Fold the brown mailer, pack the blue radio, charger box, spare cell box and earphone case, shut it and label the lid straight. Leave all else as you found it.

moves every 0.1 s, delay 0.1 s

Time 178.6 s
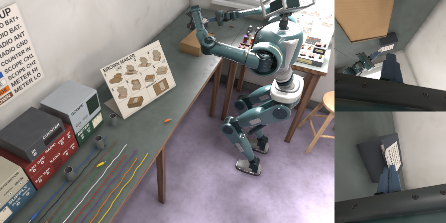C544 R579753776417538541466407517000e693710734 L543719706506565576425453546000e555702594

hold
hold
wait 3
R501503499
R501497499
R502486499
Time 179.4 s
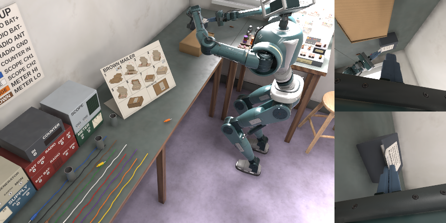C544 R579753776417538540466408517000e694709734 L543719706506565576425453546000e555702594

R503472498
R504466498
R503465498
R498474487e504488499 Le501500500
R491486468
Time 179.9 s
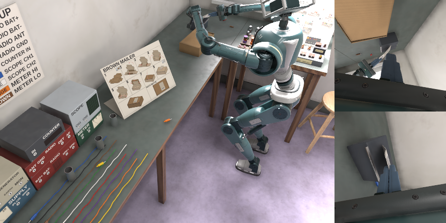C544 R580740775417539540465408517000e697704734 L543719706506565576425453546000e555702594

R484496453501501501500
R483500448501502502500
R483499448502502504500
R483498448502503505500
R482499448502503505500e470502504 Le500499500
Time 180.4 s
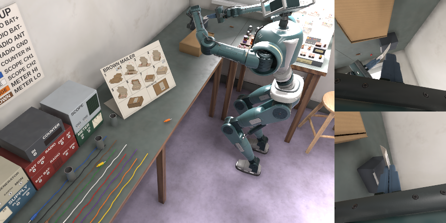C544 R573736753417537543467407516000e693704735 L543719706506565576425453546000e555702594

R482499448502503504500e464502503
R483499448502503504500e459503501
R483501447502503503500e454504499
R484504449502502503500
R485512452
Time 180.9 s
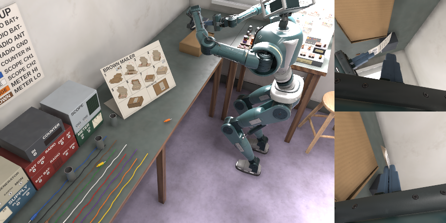C544 R564736725417529549475404515000e673706736 L543719706506565576425453546000e555702594

R489513464500501501500
R494507482
hold
hold
hold
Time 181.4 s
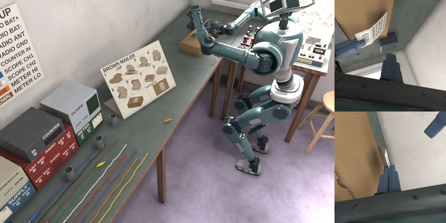C544 R560740710418526550478404514000e659710733 L543719706506565576425453546000e555702594

hold
R504507504500499499500 L503513512
R508513506500498498500 L506526525
R509517505498498497500 L509535532
R507516502497499496500 L508533529
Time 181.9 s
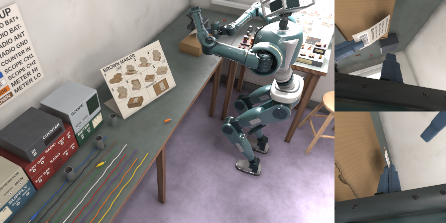C544 R562743712417528549475404514000e663711734 L545726713506565576425453546000e560706602

R505516499497500495500 L506536524500499501500
R504516498496500494500e499498500 L505539519
R503515498496500493500 L503542513
R502513498496500493500 L501542506
R501508499 L500531502
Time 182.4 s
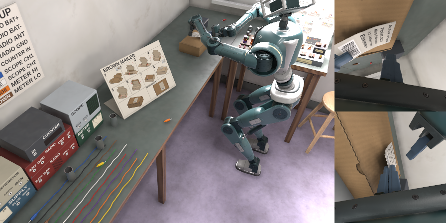C544 R564750712420538546467408519000e663711734 L547744723505565576425453546000e567713610

R500503499499500498500 L500518501
L500509500
L500510500
R500500500
L500509500
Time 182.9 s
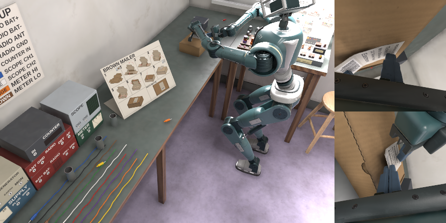C544 R564752711422543546463409521000e662711734 L547753723505564576425452545000e569719611

hold
hold
R500499500500499500514
R500498500
R500497500
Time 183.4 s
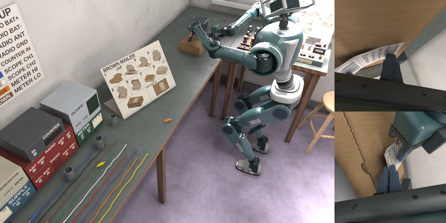C544 R564752711422542545463409521006e663711734 L547753723505564577425452545000e568719611

R501497500
R507497497
R514497493
R517497491
R516496494 L500507500
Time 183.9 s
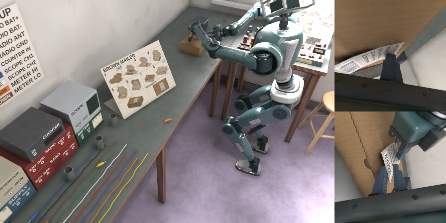C544 R569750709421542545463409521014e665710734 L548753723505564577425452545000e568719611

R511487509498501498500 L500500500
R507479525497501494500 L502493498e495490498
R506480530494500489500 L514492491e485494485
R508486526491500485500 L526496484
R510490522488501482500 L523506485
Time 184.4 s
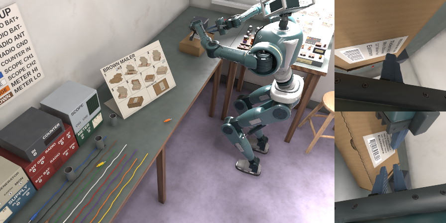C544 R574743717427554543454416527014e674705736 L551751721505565576425453546000e566717608

R511493520488501480500 L510512493
R513494520487500479500 L502510499
R514495520487500479500e501485499
R516494524488501481500 L500500500
R517492527490501483500 L501493500
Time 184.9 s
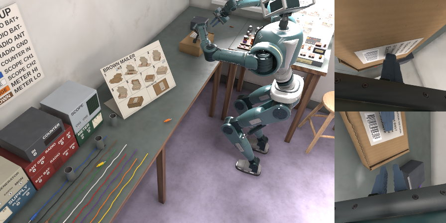C544 R580739728452583528429445543014e678697735 L556753718505565576425452545000e562719602

R513494520493500489500 L513493493
R505496508 L527496484
L524506484e490501485
L510512493e496502493
L501510499
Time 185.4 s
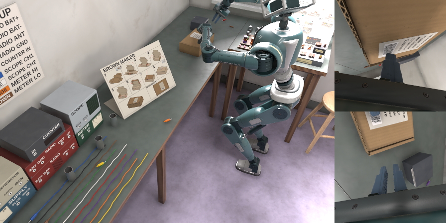C544 R584736735464591522423458547014e678694735 L564753713505565576425452545000e558718598

hold
R500501500500500499500 L500493499
L500479499
L500477500
hold
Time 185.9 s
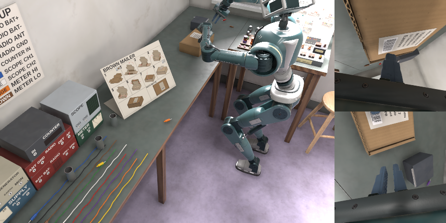C544 R584737735464591522422458547014e678695735 L564748713505565576425453545000e558717597

hold
hold
R500497500500500500536 L497480494500500500540
R500493500 L494463486500500500540
R500491500 L487466471500500500540e485483475
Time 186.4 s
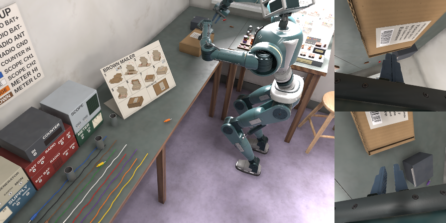C544 R584736735465591522422458547021e678694735 L563742712505565576425453545004e557714597

R500492500 L482484459499500500540e482492462
R499492500 L478495453500500500533e482500455
R500493500 L478501451e485506453
R500495500 L478503451e488505451
L478503451
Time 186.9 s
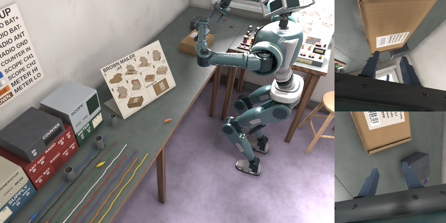C544 R584732735464591522422458547050e677693735 L553735690504565576424453545049e549711577

L477503451
L479503454
L487503471
L495502489
hold
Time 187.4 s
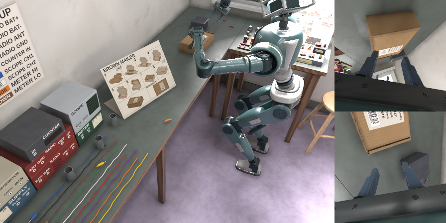C544 R584731735464591522422458547050e677693735 L544736669505565576424453545051e547714555

hold
hold
hold
hold
hold
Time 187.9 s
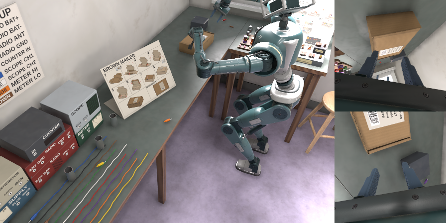C544 R584731735464591522422458547050e677693735 L544736669505565576425453546051e547714555

hold
hold
hold
hold
hold
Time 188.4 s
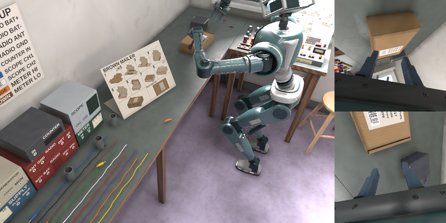C544 R584731735464591522422458547050e677693735 L544736669505565576425453546051e547714555

done
